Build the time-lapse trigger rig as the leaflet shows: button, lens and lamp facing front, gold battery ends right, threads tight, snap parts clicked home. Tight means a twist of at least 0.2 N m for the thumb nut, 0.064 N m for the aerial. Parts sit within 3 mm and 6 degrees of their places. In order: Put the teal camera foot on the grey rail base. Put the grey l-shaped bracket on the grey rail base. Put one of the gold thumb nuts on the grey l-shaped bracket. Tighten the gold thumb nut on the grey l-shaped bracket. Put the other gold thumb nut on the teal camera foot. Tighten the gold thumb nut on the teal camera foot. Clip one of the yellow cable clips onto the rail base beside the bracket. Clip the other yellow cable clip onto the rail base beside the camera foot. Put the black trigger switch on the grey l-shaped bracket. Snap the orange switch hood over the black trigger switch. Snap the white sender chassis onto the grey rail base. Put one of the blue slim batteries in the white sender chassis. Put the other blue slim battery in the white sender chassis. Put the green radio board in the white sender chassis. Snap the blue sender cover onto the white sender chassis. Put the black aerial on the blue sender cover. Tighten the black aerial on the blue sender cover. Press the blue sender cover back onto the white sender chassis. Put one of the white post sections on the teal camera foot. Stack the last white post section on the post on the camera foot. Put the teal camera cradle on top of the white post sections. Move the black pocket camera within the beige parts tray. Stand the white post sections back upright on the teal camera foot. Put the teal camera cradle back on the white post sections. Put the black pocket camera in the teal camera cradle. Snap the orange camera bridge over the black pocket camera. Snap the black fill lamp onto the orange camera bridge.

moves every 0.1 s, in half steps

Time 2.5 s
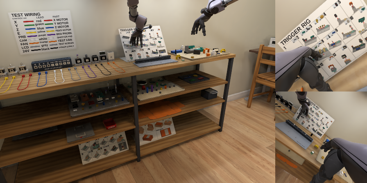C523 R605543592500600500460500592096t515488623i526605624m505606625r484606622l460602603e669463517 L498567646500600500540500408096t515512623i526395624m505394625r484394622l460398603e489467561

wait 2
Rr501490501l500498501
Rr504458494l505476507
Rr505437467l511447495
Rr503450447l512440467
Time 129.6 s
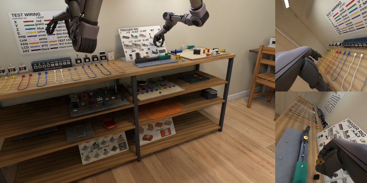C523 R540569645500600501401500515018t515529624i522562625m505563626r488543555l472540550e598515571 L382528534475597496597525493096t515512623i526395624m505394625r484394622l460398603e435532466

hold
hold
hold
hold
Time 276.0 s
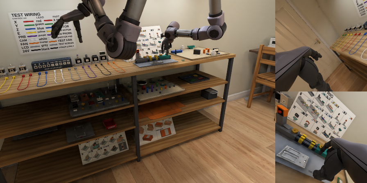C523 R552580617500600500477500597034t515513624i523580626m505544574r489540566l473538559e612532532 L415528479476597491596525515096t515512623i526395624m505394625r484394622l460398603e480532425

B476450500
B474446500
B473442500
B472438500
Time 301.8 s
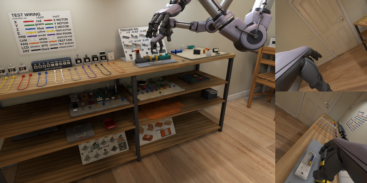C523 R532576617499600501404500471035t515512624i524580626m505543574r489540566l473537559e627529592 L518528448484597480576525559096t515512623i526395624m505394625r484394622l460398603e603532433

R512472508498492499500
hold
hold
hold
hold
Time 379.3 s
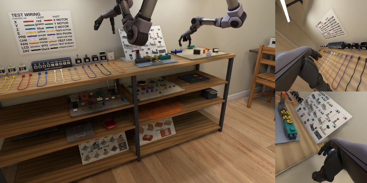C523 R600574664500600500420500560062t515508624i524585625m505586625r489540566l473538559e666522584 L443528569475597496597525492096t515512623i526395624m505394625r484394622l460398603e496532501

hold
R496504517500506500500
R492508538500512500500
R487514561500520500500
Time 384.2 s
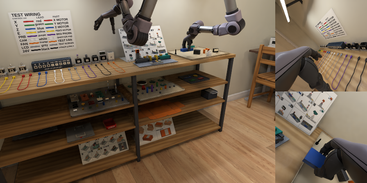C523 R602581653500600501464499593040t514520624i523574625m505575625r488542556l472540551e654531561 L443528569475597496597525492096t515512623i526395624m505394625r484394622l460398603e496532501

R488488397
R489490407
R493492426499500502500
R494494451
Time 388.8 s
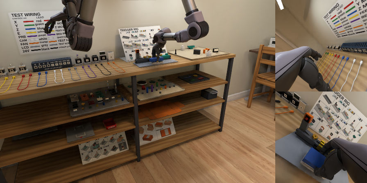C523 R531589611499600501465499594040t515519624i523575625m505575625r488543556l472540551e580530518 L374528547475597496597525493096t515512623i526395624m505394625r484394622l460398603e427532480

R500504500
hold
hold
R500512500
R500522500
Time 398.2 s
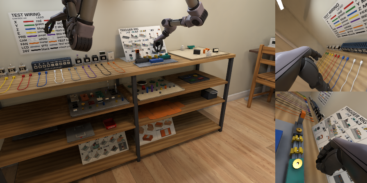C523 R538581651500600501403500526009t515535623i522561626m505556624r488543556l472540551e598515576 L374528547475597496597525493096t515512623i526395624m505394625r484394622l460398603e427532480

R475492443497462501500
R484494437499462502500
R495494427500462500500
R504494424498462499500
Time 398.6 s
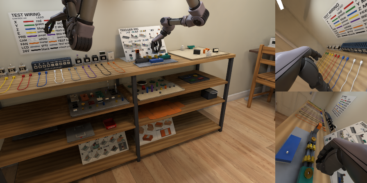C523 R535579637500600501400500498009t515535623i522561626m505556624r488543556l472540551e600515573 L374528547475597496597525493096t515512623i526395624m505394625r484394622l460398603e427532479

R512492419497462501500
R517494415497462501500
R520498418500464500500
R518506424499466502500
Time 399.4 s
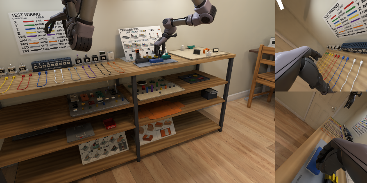C523 R539583613500600500408500460009t515535624i522561626m505556624r488543556l472540551e608511565 L373528547475597496597525493096t515512623i526395624m505394625r484394622l460398603e427532480

hold
Rt502510497
Ri499491497m500499499
R498500503496500502500
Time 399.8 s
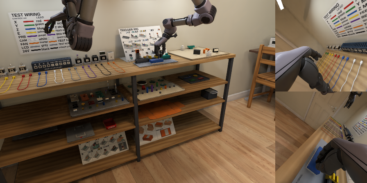C523 R539583613500600500408500460010t516533624i522560626m505556624r488543556l472540551e608511565 L374528547475597496597525493096t515512623i526395624m505394625r484394622l460398603e427532479

R497500505493500503500
R496502507493500503500t502512496i499490496
R497504505494500501500
hold
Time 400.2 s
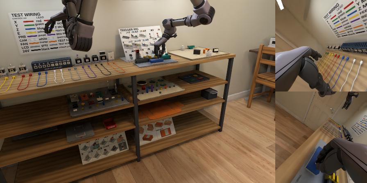C523 R538584614498600495408497460010t515534624i522560626m505556624r488543556l472540551e606513567 L374528547475597496597525493096t515512623i526395624m505394625r484394622l460398603e427532480

Ri499489496m500498499
Rt502512496
Rt502513496
hold
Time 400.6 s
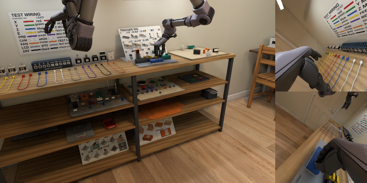C523 R538584614498600495408497460009t515534624i522560626m505556624r488543556l472540551e606513567 L374528547475597496597525493096t515512623i526395624m505394625r484394622l460398603e427532480

R502504501498500499500
R502508501
R500510500
R500510500
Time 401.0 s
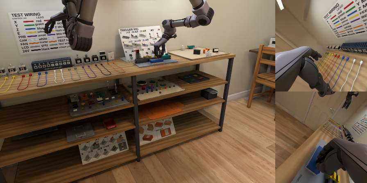C523 R538585614499600494408497460009t515534624i522560626m505556624r488543556l472540551e604514567 L374528547475597496597525493096t515512623i526395624m505394625r484394622l460398603e427532480

R500508500
R500506500
hold
Rt502514496i499488496
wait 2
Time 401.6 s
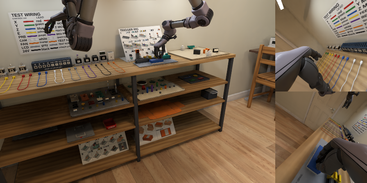C523 R538586614499600494408497460009t515534624i522561626m505556624r488543556l472540551e604515566 L374528547475597496597525493096t515512623i526395624m505394625r484394622l460398603e427532479

R500500500500520500500t502510497i499490497m500499500
R503502499500542500500t502507498i499491497m500501500
R504502498500564500500t502506499i499493498m500502501
R504502498501580498500t502505499
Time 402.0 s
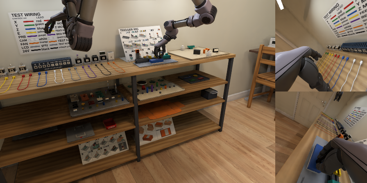C523 R539586614498600494401497487010t515534624i522561626m505557624r488543556l472540551e610511563 L374528547475597496597525493096t515512623i526395624m505394625r484394622l460398603e427532479

R506502499501588498500t502504499i499494498r500499501l500500501
R504502498500592500500
R505502496502590501500t501503499r500499502l500499502
R503502495502590501500t500502499i499494498
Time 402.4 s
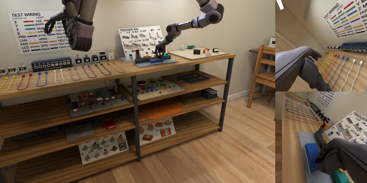C523 R539586614495600496413498550011t516534624i522562626m505558625r488542557l472540552e612511547 L374528547475597496597525493096t515512623i526395624m505394625r484394622l460398603e427532479

R503502495503592499500r500499502l500499502
R503502495501592498500
R502502494501590498500
R500502496501590498500t501502500r500500501
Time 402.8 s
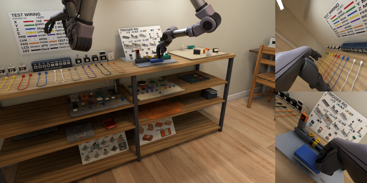C523 R539586613493600500462498592011t515534624i522562626m505558625r488541559l473539554e597522525 L374528547475597496597525493096t515512623i526395624m505394625r484394622l460398603e427532479

R502502494501592498500l500500501
R500502496501592498500
R499502494499590497500
R499504494499590497500r500500501
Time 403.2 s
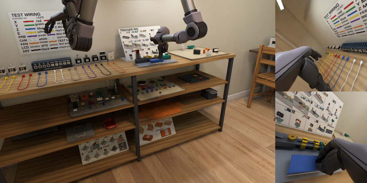C523 R539586613495600504527497596012t515533624i522562626m505558625r488541560l473539555e574531515 L374528547475597496597525493096t515512623i526395624m505394625r484394622l460398603e427532479

R498502496499592497500
R496502495499592497500
R496502495498592499500
R497502498498590499500
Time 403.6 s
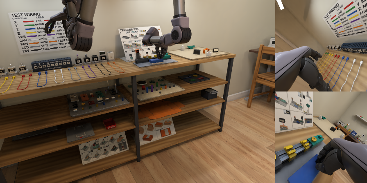C523 R539586613498600507581497558012t516533624i522561626m505558625r488541560l473539555e555536521 L374528547475597496597525493096t515512623i526395624m505394625r484394622l460398603e427532479

R497502498497590498500
R495502497497584498500t500503499i500495499
R497502498497552498500
R498502499498520499500
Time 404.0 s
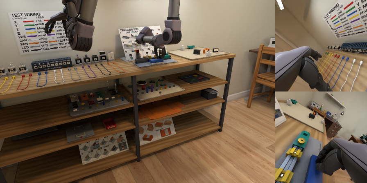C523 R538586612503600506600497507012t515533624i522561626m505558625r488541560l473539555e546538534 L374528547475597496597525493096t515512623i526395624m505394625r484394622l460398603e427532479

hold
hold
R500500504492494505500t500502500i500496499
R501498510487484506500t500501500i500499500
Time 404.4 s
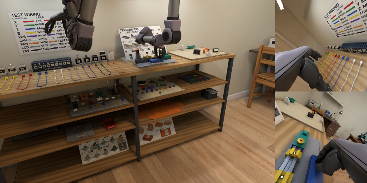C523 R538586613502600504600498507012t515533624i522561626m505558625r488541560l473539555e546538535 L374528547475597496597525493096t515512623i526395624m505394625r484394622l460398603e427532479

R500496507491466503500t500499500i500501500
R498494503497446501500m500501500
R500494500502420501500t501499500i500501500m500501500
R500496500502398501500i500501500m500502500
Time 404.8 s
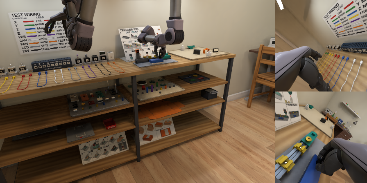C523 R538585613500600499589500545014t515532624i522562626m505560625r488541560l473539555e551538529 L373528547475597496597525493096t515512623i526395624m505394625r484394622l460398603e427532479

R501498498502388501500t500497500i500503500m500503500
R501498498502386501500t500496500i500505500m500507500r500499502l500499501
R501498498502386501500r500499503l500499503
R502498497502386501500i500502499m500503500r500499504l500499504
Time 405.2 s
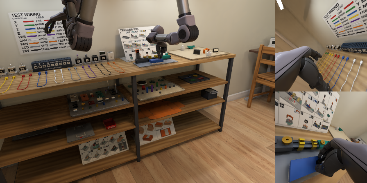C523 R538585613501600499528501596023t515528624i522567626m505566625r489541562l473538556e569533517 L374528547475597496597525493096t515512623i526395624m505394625r484394622l460398603e427532479

R501498498501388503500
R503498499501388503500r500500502l500500502
R503498499501388503500
R503498499500386504500r500500501
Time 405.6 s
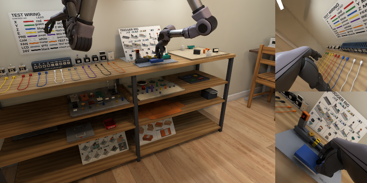C523 R538585613502600500457501590024t515527624i522567625m505566625r489540565l473538559e597523526 L374528547475597496597525493096t515512623i526395624m505394625r484394622l460398603e427532480

R502500501498386503500
R503502502499384502500
R503504502499390502500
R502504501496394502500
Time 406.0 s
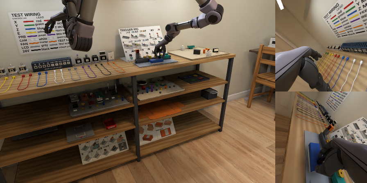C523 R539586613501600501402501519024t515527624i522567625m505566625r489540566l473538559e613510552 L374528547475597496597525493096t515512623i526395624m505394625r484394622l460398603e427532480

R499500502496432502500
hold
hold
hold
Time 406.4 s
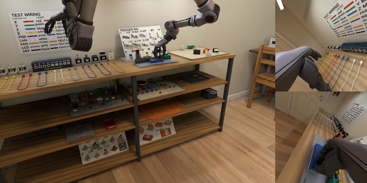C523 R539586613500600500401500489024t515527624i522567625m505566625r489540566l473538559e611510560 L374528547475597496597525493096t515512623i526395624m505394625r484394622l460398603e427532480

R500498500499500502500
hold
R500500500500502500500t500504500i500498500m500497500
R499502502500504500500t500505500i499494500m500496500
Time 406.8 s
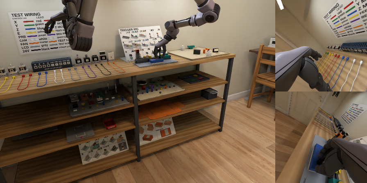C523 R539586613500600500401500489023t515528624i522567625m505566625r489540566l473538559e612510560 L374528547475597496597525493096t515512623i526395624m505394625r484394622l460398603e427532479

R499502502500508500500t500505500i499491500m500496500
R500500500500514500500t500505500i500496500m500496500
R500500500500520500500t500504500i500501500m500496500
R500500500500530500500t500501500i500499500m500501500
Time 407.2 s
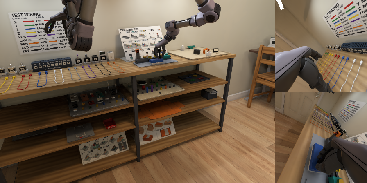C523 R539586613500600500400500499013t515533625i522562625m505561625r489540566l473538559e612510558 L374528547475597496597525493096t515512623i526395624m505394625r484394622l460398603e427532479

R500500500500548500500t500503498i500496499m500499499r500500499l500500499
R498500499500568500500r500500497l500500498
R498500499501584498500t501504499i500495499m500497499l500500497
R498500499501588498500r500500497
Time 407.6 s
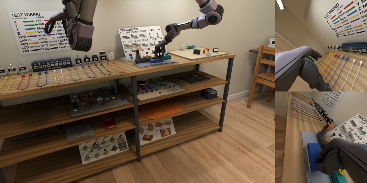C523 R539586613500600499410500544012t515534624i522561625m505561625r489540563l473538557e611513545 L374528547475597496597525493096t515512623i526395624m505394625r484394622l460398603e427532479

R498500499501590498500m500498500r500501498l500501498
R498502499501590498500r500501498
R498502499501590498500
R498502499501588498500
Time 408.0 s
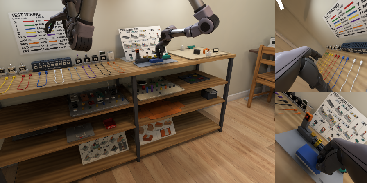C523 R538586613499600499456500590012t515534624i522560626m505561625r488541561l473539555e595524525 L374528547475597496597525493096t515512623i526395624m505394625r484394622l460398603e427532479

R500502500501590498500
R499502502501590498500
R499502502499592497500
R499502502499590497500
